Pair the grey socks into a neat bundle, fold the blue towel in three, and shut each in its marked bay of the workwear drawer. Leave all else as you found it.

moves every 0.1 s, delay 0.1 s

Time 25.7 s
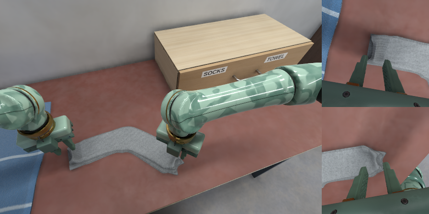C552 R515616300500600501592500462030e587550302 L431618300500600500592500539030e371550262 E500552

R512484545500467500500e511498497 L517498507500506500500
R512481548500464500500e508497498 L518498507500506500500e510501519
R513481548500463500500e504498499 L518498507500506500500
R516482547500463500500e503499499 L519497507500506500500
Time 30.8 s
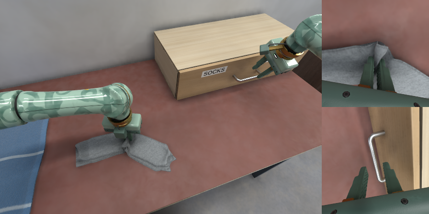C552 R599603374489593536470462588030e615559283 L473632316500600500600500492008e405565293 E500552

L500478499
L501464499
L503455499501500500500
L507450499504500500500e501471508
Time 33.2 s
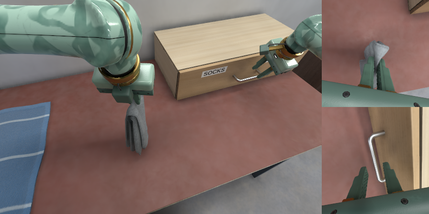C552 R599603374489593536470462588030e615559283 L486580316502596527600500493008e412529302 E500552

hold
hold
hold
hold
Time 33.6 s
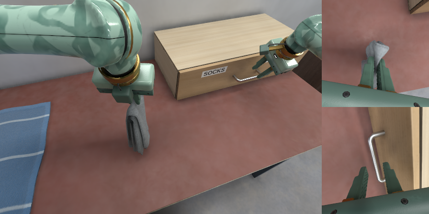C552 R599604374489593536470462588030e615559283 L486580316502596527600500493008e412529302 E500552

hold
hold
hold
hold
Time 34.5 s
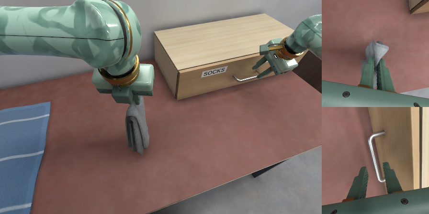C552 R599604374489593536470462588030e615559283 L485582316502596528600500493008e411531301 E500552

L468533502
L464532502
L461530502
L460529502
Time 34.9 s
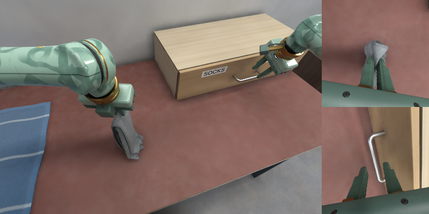C552 R599604374489593536470462588030e615559283 L469597318502596527600500492008e394545292 E500552

L460529502
L461530502
L463530502
L468527501
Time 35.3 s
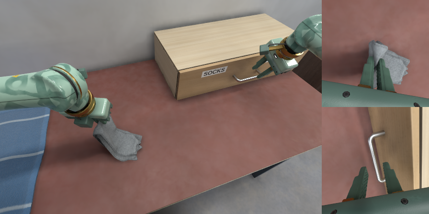C552 R599603374489593536470462588030e615559283 L452611319502596527600500492008e382553278 E500552

L476521501
L498507499
L521494497
L535489495
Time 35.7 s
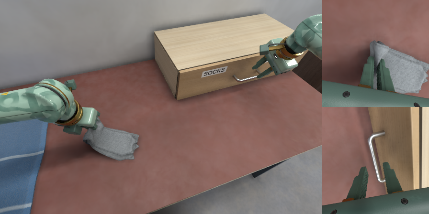C552 R599603374489593536470462588030e615559283 L446618319502596527600500493008e380554274 E500552

L540492494
L542499495
L541507494
L538515494
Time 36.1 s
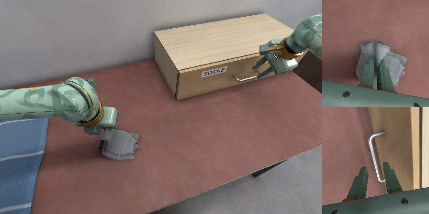C552 R599603374489593536470462588030e615559283 L462615317502596527600500493008e390556286 E500552

L533520494
L524522495
L516518497500500500511
L511511497
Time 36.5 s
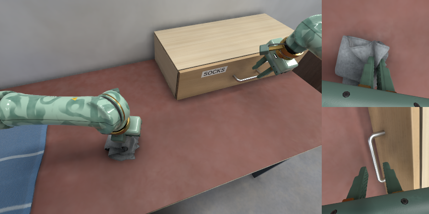C552 R599604374489593536470462588030e615559283 L476623315501596527600501493008e403563293 E500552

L508503498501500499518
L507499499
L506496499
L503486500
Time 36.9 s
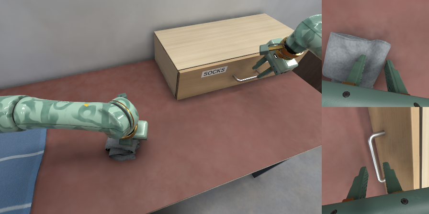C552 R599603374489593536470462588030e615559283 L480626314502596528600500493037e407565294 E500552

L501474500
L497460500
L493453500499502501500
L481455501496510502500
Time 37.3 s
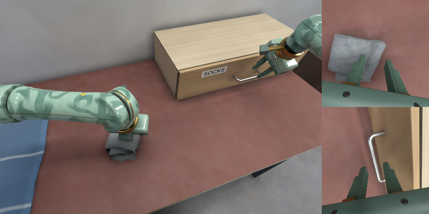C552 R599604374489593536470462588030e615559283 L480613314502596528600500492037e406554297 E500552

L468464502492519504500
L454476503489527505500e462488476
L445486504486533506500e460496470
L440492504486535507500
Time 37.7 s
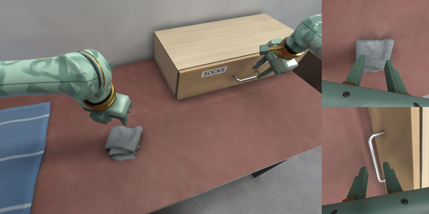C552 R599604374489593536470462588030e615559283 L468600315503598518595503467037e395548292 E500552

L438493505488535506497
L437493506493535504500
L437493508497535502500
L440494507499534502500
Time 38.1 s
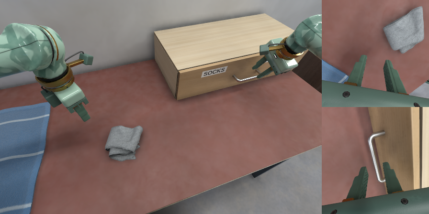C552 R599604374489593536470462588030e615559283 L442596318501600501565500424034e381546278 E500552

L446494507500531501500
L455495506500526501500
L466496504500519501500
L482498502500510501500
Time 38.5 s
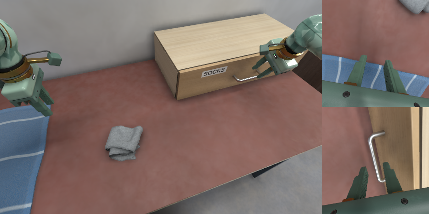C552 R599604374489593536470462588030e615559283 L419594321500600500525500403034e373546266 E500552

hold
hold
hold
R500509503
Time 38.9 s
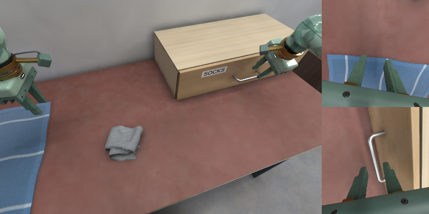C552 R599604374489593536470462588030e615559283 L414593322500600500516500401034e372546264 E500552

R500518507500501500500
R499524510
R498524510
R498520507
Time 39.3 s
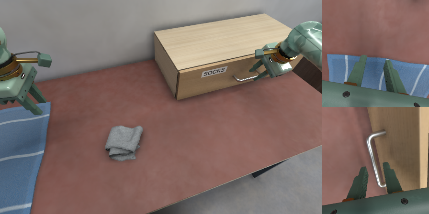C552 R599610377489593536471462588030e612561285 L414593322500600500516500401034e372546264 E500552

R499514505501501500486
R500507503
R500502501500500500485
R501500500
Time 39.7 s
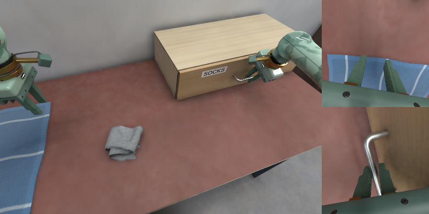C552 R598617379489592536472462588016e608564287 L414593322500600500516500401034e372546264 E500552

hold
hold
hold
R503499494
R506499485
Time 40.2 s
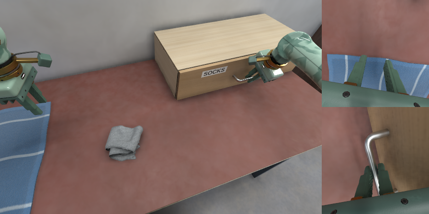C552 R598617379489593536471462588012e608564287 L414593322500600500516500401034e372546264 E500552

R509499474
R512500464
R515500457
R516500455
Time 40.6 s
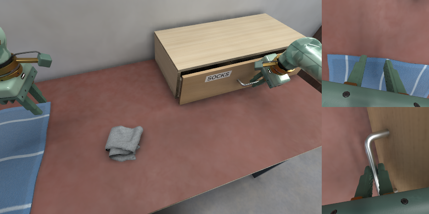C552 R601617370489592537471461588012e617565278 L414593322500600500516500401034e372546264 E500552

R517500452
R518500450
R518500450
R518501451
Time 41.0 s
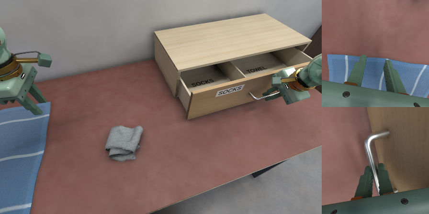C552 R607617351489592537471461587012e630561260 L414593322500600500516500401034e372546264 E500552

R517501451
R517501452
R516501457
R514501463498501500500
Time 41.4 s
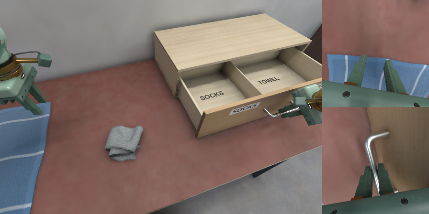C552 R614617329489592538471461587012e640546239 L414593322500600500516500401034e372546264 E500552

R511501470
R509501477
R506501487
hold
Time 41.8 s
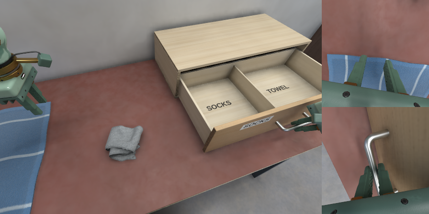C552 R618617319488592537471461587012e641539234 L414593322500600500516500401034e372546264 E500552

hold
R502500497499501500510
R502499497499501500519
R501497498
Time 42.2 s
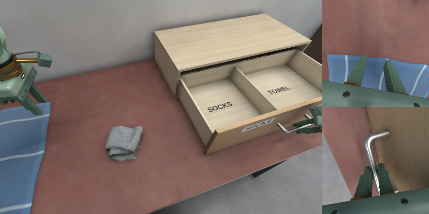C552 R618617318489592537471461588022e641538233 L414593322500600500516500401034e372546264 E500552

R501495498
R502486494
R502475490
R501462488
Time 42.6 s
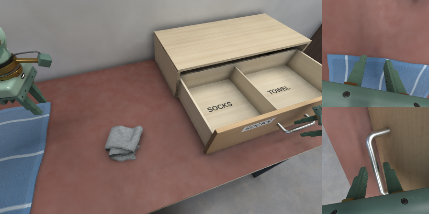C552 R619614316489592536471462588031e641535232 L414593322500600500516500401034e372546264 E500552

R499454490498501500500e498479484
R494456496491510500500
R488463503484520500500
R484473508481524499500
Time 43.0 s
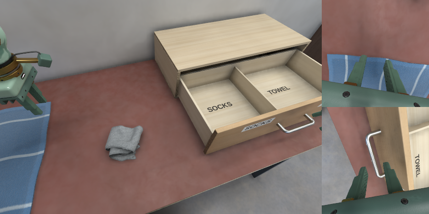C552 R617595313493595529481470593031e641531231 L414593322500600500516500401034e372546264 E500552

R481480511482523499500
R476482512484520498500e487543558
R462484512488515498500
R447486511492510498500
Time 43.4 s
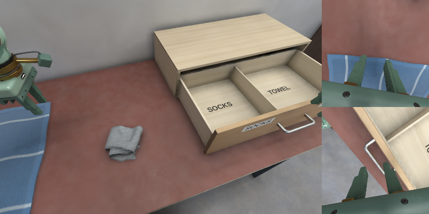C552 R610587316498600508509492599031e638547247 L414593322499600500516500401034e372546264 E500552

R439493506496505499500
R438497502499502499503
R441499500
R445500499
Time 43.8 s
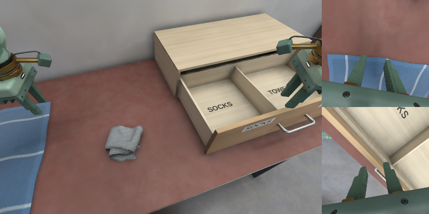C552 R586583319501600501519499598032e630550267 L414593322500600500516500401034e372546264 E500552

R455500499
R467500499e483503520
R483500499
hold
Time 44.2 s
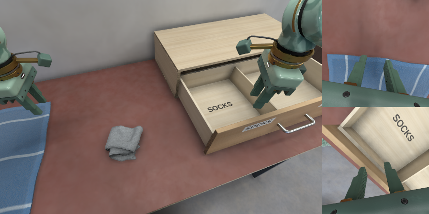C552 R565583319501600500519499598034e621550280 L414593322500600500516500401034e372546264 E500552

R500500500
hold
hold
hold
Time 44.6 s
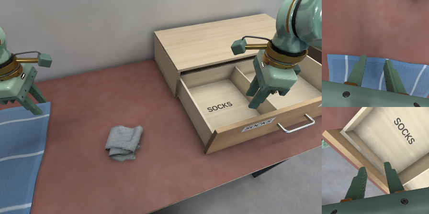C552 R564584320501600500519499598034e621550280 L414593322500600500516500401034e372546264 E500552

R500499499 B500502502
B498507507
B496515514
B495523521
B493530528
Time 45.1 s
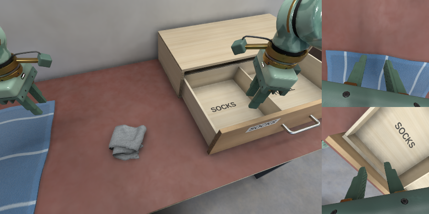C552 R564584320500600500519499598034e618550281 L414593322499600500516500401034e369546262 E500552

B491536534
B490542539
B489546543
B488548546
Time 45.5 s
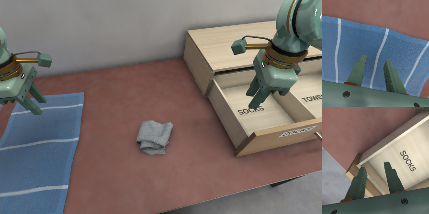C552 R564583320500600500519499598034e616550281 L414593322499600500516500401034e368546261 E500552

B487550548
B487550548
B488550547
B489547545
